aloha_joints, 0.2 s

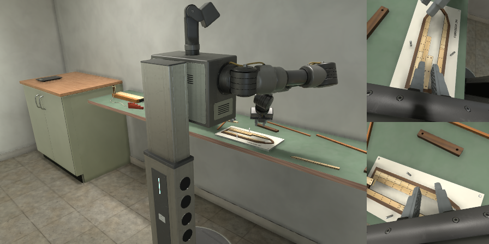R joints 89 27 -110 133 -54 -47 -34, 455 -89 87, 47 36 -80, 60 -80 -1, 28. L joints 75 42 -95 124 -40 -11 -104, 418 67 88, 6 -67 -74, -100 -9 0, 14. Torso joints 742. Base. Camera -844 -924 651, 63 70 -34, 74 -68 -4
[1.315, 0.725, -1.661, 2.173, -0.703, -0.196, -1.813, 0.13, 1.555, 0.478, -1.926, 2.316, -0.945, -0.812, -0.602, 0.25, 0.742, 0.000, 0.000, 0.000]

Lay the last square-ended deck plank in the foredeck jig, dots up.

[1.257, 0.716, -1.676, 2.182, -0.676, -0.240, -1.862, 0.09, 1.674, 0.319, -2.080, 2.349, -1.200, -0.868, 0.087, 0.25, 0.743, 0.000, 0.000, 0.000]
